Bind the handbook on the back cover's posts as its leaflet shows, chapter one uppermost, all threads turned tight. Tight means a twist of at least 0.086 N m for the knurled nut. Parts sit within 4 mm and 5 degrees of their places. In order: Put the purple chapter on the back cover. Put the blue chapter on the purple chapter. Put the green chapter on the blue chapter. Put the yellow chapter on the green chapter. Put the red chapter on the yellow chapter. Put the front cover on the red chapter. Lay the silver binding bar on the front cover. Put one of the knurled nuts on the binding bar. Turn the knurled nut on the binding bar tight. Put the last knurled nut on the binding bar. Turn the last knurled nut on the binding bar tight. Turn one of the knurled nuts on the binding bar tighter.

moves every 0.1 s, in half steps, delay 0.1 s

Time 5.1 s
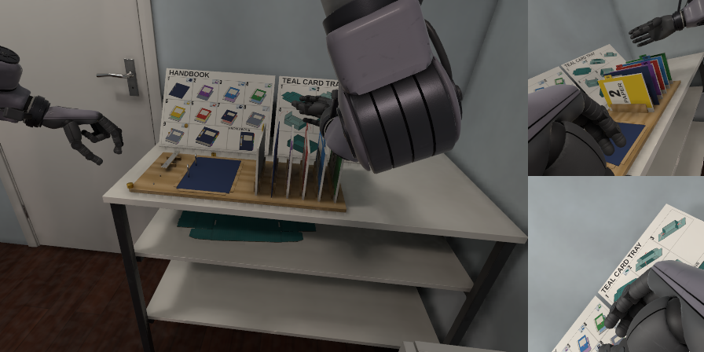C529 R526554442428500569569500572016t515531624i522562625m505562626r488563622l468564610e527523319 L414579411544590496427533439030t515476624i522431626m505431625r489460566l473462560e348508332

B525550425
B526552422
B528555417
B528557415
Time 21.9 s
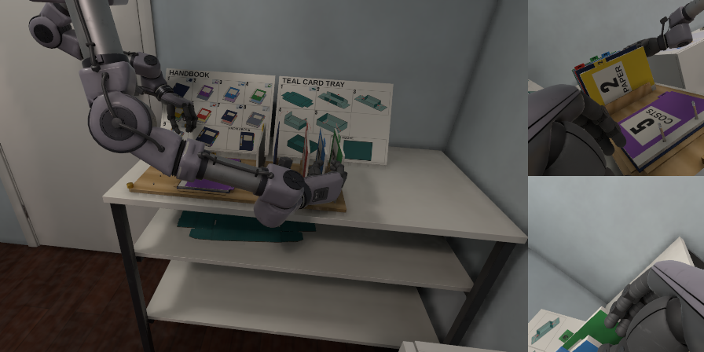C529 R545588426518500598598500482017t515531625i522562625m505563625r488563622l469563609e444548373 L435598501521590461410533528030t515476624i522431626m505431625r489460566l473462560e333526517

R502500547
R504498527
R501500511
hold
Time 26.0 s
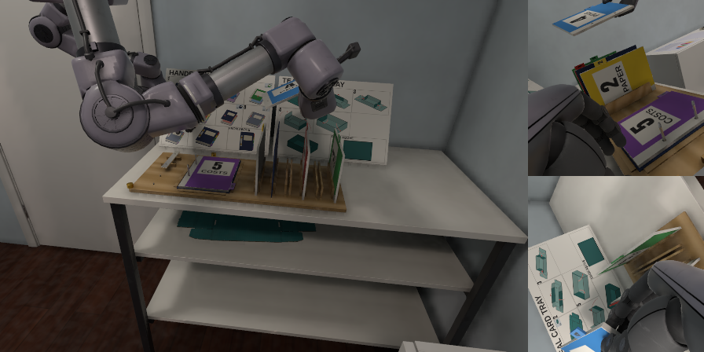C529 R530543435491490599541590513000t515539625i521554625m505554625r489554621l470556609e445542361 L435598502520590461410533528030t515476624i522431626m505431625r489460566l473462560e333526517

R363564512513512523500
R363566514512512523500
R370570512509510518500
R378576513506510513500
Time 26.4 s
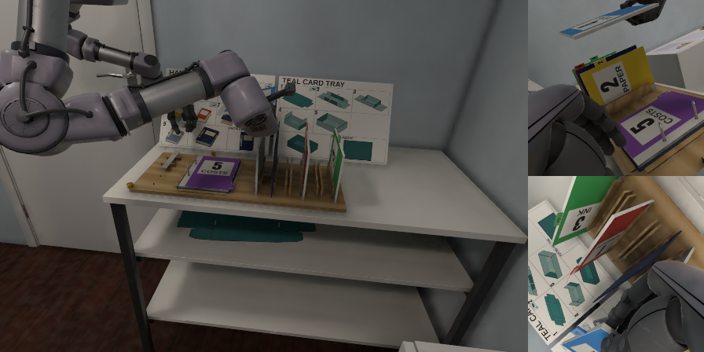C529 R499558438503480598524595519000t515539625i521554625m505554625r489554621l470556609e409542357 L435598502520590461410533528030t515476624i522431626m505431625r489460566l473462560e333526517

R393596512504508508500
R413616508501506503500
R444622505498502499500
R470612503494500498500
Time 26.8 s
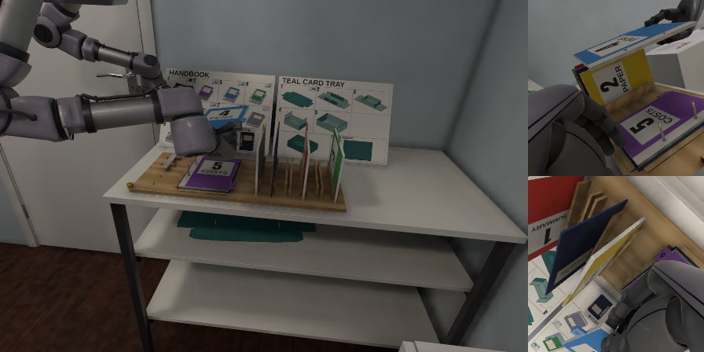C529 R480576440509478597521596520000t515539625i521554625m505554625r489554621l470556609e392541366 L435598502520590461410533528030t515476624i522431626m505431625r489460566l473462560e333526517

R487586502494498498500
R493560502
R497530501
hold
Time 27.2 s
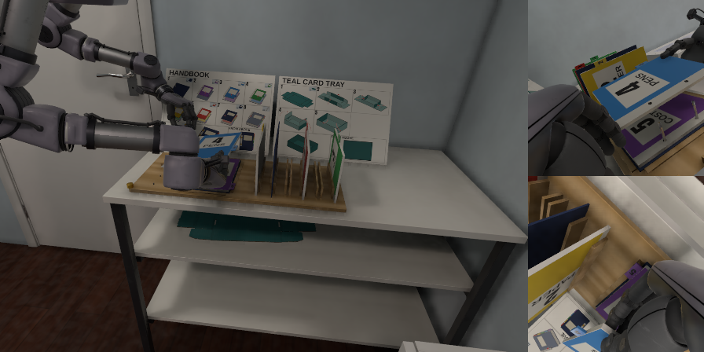C529 R476595440508480598522596517000t515539625i521554624m505554625r489554621l470556609e391544373 L435598502521590462410533528030t515476624i522431626m505431625r489460566l473462560e333526517

hold
R500498500500500500500
R500500500
R500504500500498500500
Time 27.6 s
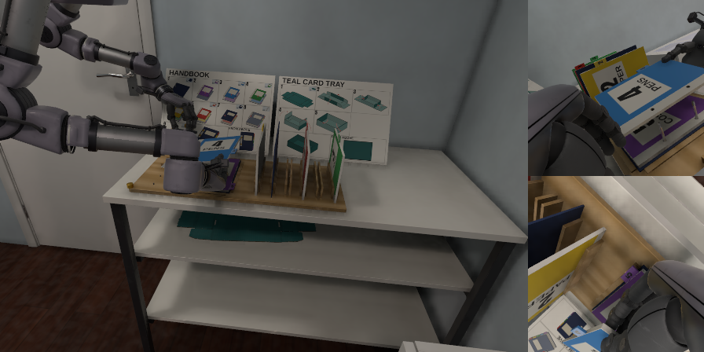C529 R475596440508481598522596517000t515539625i521554624m505554625r489554621l470556609e392544374 L435598502521590461410533528030t515476624i522431626m505431625r489460566l473462560e333526517

R502512501497498501500
R503516503497496501500
R501518503497496501500
R501516503t506534482i499484492
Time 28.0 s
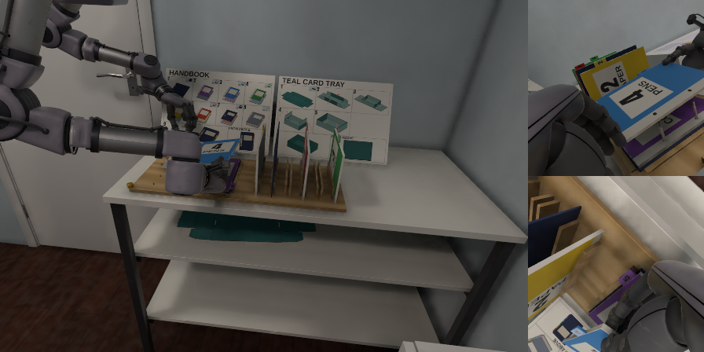C529 R476598441507483598522596515000t515539625i521554624m505554625r489554621l470556609e393545375 L435598502521590461410533528030t515476624i522431626m505431625r489460566l473462560e333526517

R500516500
R500516500
R500516500
R500516500
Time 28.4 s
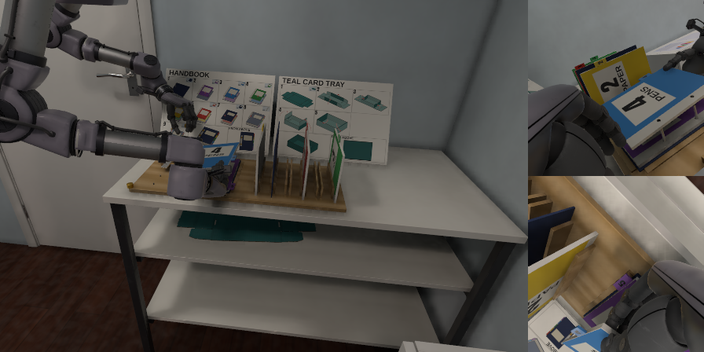C529 R476602441506483598521596515000t515539625i521554624m505554625r489554621l470556609e395546377 L435598502521590461410533528030t515476624i522431626m505431625r489460566l473462560e333526517

R500516500
R500514500493502502500
R500510500483504501500
R500506500474504502500
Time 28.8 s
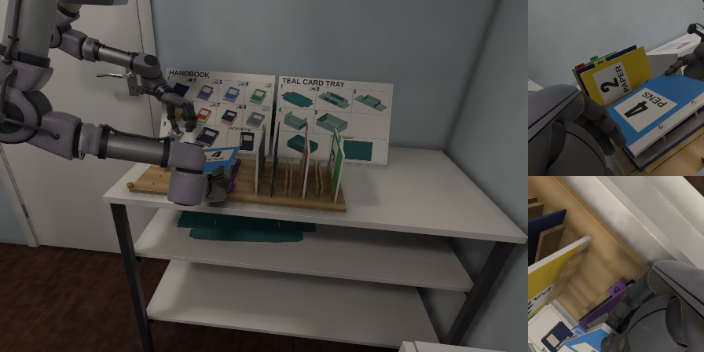C529 R476605441507487599521597512000t515539625i521555624m505554625r489554621l470556609e394546379 L435598502521590461410533528030t515476624i522431626m505431625r489460566l473462560e333526517

R500504500470506503500
R502502501468506502500
R501504503468508502500t506533483i499482492m500488494
R502502501476506503500
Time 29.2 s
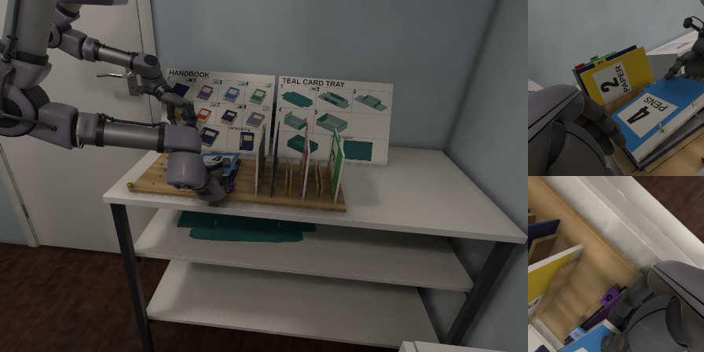C529 R476607441510509599520597489000t516540624i521556625m505554625r489553621l470556609e388546389 L435598502521590461410533528030t515476624i522431626m505431625r489460566l473462560e333526517

hold
hold
hold
R500500500498500499500t504529486i499482492m500489494
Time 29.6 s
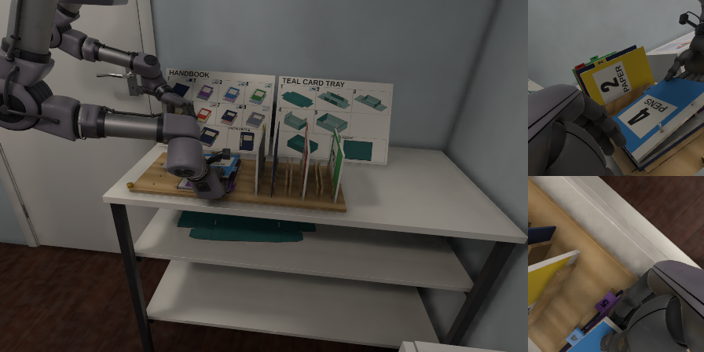C529 R476608441512516598519597482000t516540624i521556625m505554625r489553621l470556609e387546392 L435598502521590461410533528030t515476624i522431626m505431625r489460566l473462560e333526517

R501500498496500501500t501514495i499492497m500495498r500499500
R500498500494500500500t500499500i500501500m500500501r500501500
Rm500501500l500501500
R500500500496500501500r500501500
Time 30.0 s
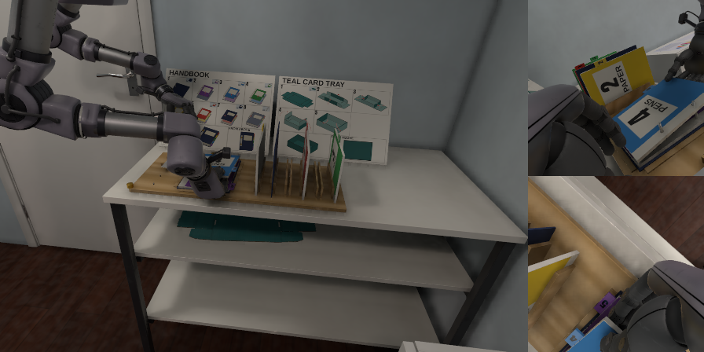C529 R476608441512519597519596479001t516539625i521557625m505555626r489553621l470556609e387546394 L435598502521590461410533528030t515476624i522431626m505431625r489460566l473462560e333526517

R500500500496500501500t500500499i500501500m500501499r500501500l500502500
R502498501496500501500t500499500i500501500m500502500r500502500l499503500
R501500498496500501500t500494500i501505500m500506500r499506500l499506500
R500502494t499493500i501506499m500507499r499507501
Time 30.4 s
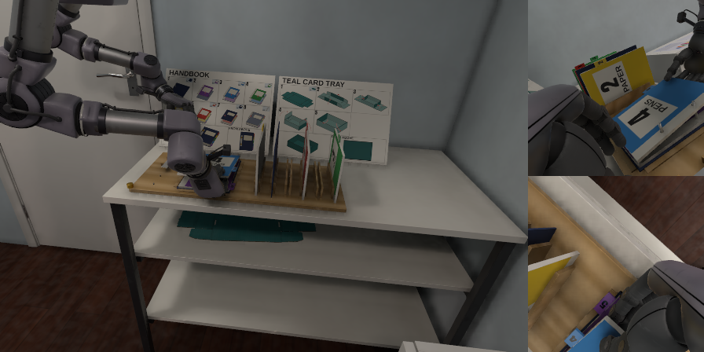C529 R476608441512522597518595476005t516538624i522559626m505557625r489554621l470558609e386546396 L435598502521590461410533528030t515476624i522431626m505431625r489460566l473462560e333526517

R498504487i501506499m500504500r499506501
R498508480
R499510479r500502500
R499508479i500499500
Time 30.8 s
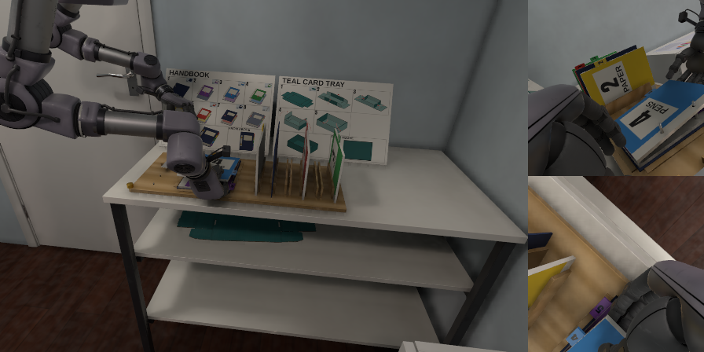C529 R476609438512523597518595475019t515531624i522567625m505563626r488562622l469563609e387546392 L435598502521590461410533528030t515476624i522431626m505431625r489460566l473462560e333526517

R498502474i500498500l500501500
R502494461498500499500
R512486449499500496500i500498500
R541480457500498481500i500498500
